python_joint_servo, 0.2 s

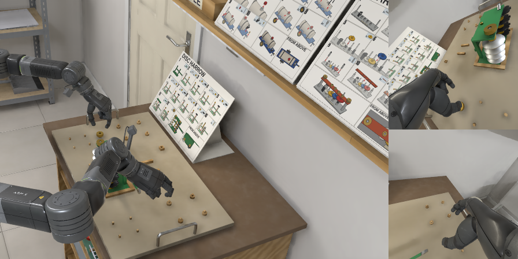R joints 122 53 -114 114 -122 72 -59, 562 -242 152, 29 29 -91, 71 -71 0, 69, tips 15 5 124, 24 89 125, 6 89 125, -10 41 66, -21 39 60. L joints 92 58 -82 101 86 -57 4, 541 224 99, -1 0 -100, -78 63 0, 23, tips 15 -21 124, 15 -73 125, 6 -43 74, -10 -40 66, -21 -39 59. Torso joints 213. Base. Camera 64 -1255 1157, 43 70 -56, 88 -46 9
right.servo_j([2.128, 0.928, -1.994, 1.989, -2.123, 1.248, -1.027])
right.gripper.move(0.069)
right.move_thumb(0.015, 0.005, 0.124)
right.move_index(0.024, 0.089, 0.125)
right.move_middle(0.006, 0.089, 0.125)
right.move_ring(-0.010, 0.041, 0.066)
right.move_little(-0.021, 0.039, 0.060)
left.servo_j([1.606, 1.020, -1.433, 1.768, 1.498, -1.000, 0.075])
left.gripper.move(0.023)
left.move_thumb(0.015, -0.021, 0.124)
left.move_index(0.015, -0.073, 0.125)
left.move_middle(0.006, -0.043, 0.074)
left.move_ring(-0.010, -0.040, 0.066)
left.move_little(-0.021, -0.039, 0.059)
torso.move(0.213)
base.move(0.000, 0.000, 0.000)

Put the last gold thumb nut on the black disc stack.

right.gripper.move(0.070)
right.move_thumb(0.015, 0.004, 0.124)
right.move_middle(0.006, 0.088, 0.125)
right.move_little(-0.021, 0.039, 0.059)
left.servo_j([1.577, 1.045, -1.448, 1.775, 1.408, -0.968, 0.180])
left.move_index(0.015, -0.072, 0.125)
left.move_middle(0.006, -0.043, 0.075)
